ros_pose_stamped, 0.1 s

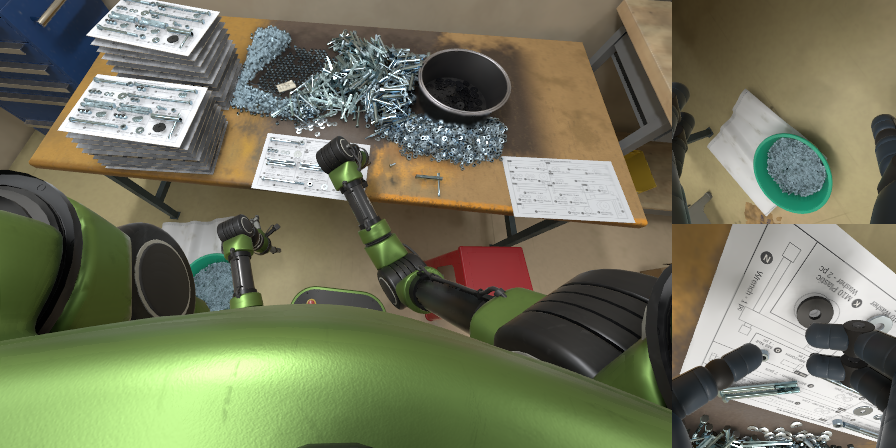R 552 14 796, 19 10 -98, -57 82 -3, 28, tips 0 -23 130, 12 22 131, -12 22 131. L 358 300 640, 48 14 -87, -62 -65 -45, 126, tips 0 75 145, 12 -74 147, -12 -74 147. Camera 88 7 1533, 36 4 -93, 11 -99 0
right_pose: {position: {x: 0.5521, y: 0.0143, z: 0.7959}, orientation: {x: -0.300, y: 0.948, z: 0.017, w: 0.108}}
right_gripper: {position: 0.0277}
right_thumb: {thumb_x: 0.0000, thumb_y: -0.0228, thumb_z: 0.1296}
right_index: {index_x: 0.0115, index_y: 0.0220, index_z: 0.1309}
right_middle: {middle_x: -0.0115, middle_y: 0.0219, middle_z: 0.1307}
left_pose: {position: {x: 0.3577, y: 0.2998, z: 0.6403}, orientation: {x: -0.885, y: 0.387, z: -0.200, w: 0.164}}
left_gripper: {position: 0.1261}
left_thumb: {thumb_x: 0.0000, thumb_y: 0.0752, thumb_z: 0.1454}
left_index: {index_x: 0.0115, index_y: -0.0741, index_z: 0.1465}
left_middle: {middle_x: -0.0115, middle_y: -0.0741, middle_z: 0.1465}

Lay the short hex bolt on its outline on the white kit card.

right_pose: {position: {x: 0.5647, y: -0.0088, z: 0.8061}, orientation: {x: -0.363, y: 0.912, z: 0.003, w: 0.189}}
right_gripper: {position: 0.0278}
right_thumb: {thumb_x: 0.0000, thumb_y: -0.0229, thumb_z: 0.1297}
right_index: {index_x: 0.0115, index_y: 0.0224, index_z: 0.1308}
right_middle: {middle_x: -0.0115, middle_y: 0.0223, middle_z: 0.1306}
left_pose: {position: {x: 0.3578, y: 0.2999, z: 0.6402}, orientation: {x: -0.885, y: 0.388, z: -0.199, w: 0.164}}
